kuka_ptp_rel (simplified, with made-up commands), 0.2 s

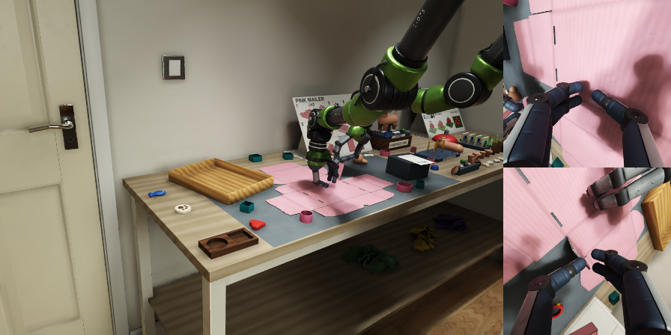R joints -5 23 62 -6 -89 -56, 625 -118 882, 26 48 -84, 39 74 54, 7, tips 0 -10 143, 12 14 147, -12 14 147. L joints -19 27 45 -7 -75 -69, 573 -5 826, 0 -54 -84, 0 84 -54, 12, tips 0 15 146, 12 -14 146, -12 -14 146. Torso joints 764. Base. Camera -256 910 1277, 78 -54 -32, -56 -83 3

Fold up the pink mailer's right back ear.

R: PTP_REL {A1 -1.74, A2 0.62, A3 -1.30, A4 0.13, A5 0.49, A6 1.79}
R: GRIP(16.1)
R: SET_thumb({thumb_x 0.0, thumb_y -3.1, thumb_z 1.6})
L: PTP_REL {A1 0.00, A2 0.07, A3 -0.14, A4 0.00, A5 0.05, A6 0.00}
L: GRIP(31.6)
